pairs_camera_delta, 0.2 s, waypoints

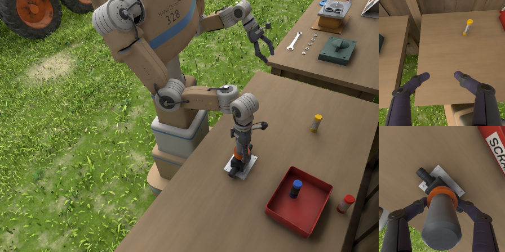R 194 96 937, 11 66 74, 14 73 -67, 52, tips 0 -34 146, 0 34 146. L 363 -321 1142, 59 76 29, -59 64 -49, 50, tips 0 33 146, 0 -33 146. Base. Camera 1711, -11 -66 -74

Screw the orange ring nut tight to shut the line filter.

R: position x=+1 y=-1 z=+1 rotation rx=+3.6 ry=+19.7 rz=+22.7 grip=-15 thumb thumb_x=+0 thumb_y=+20 thumb_z=-5 index index_x=+0 index_y=-32 index_z=-10 | L: position x=+0 y=+0 z=+0 grip=+1 thumb thumb_x=+0 thumb_y=+1 thumb_z=+0 index index_x=+0 index_y=+0 index_z=+0 | base forward=+0 left=+0 turn_left=+0.0
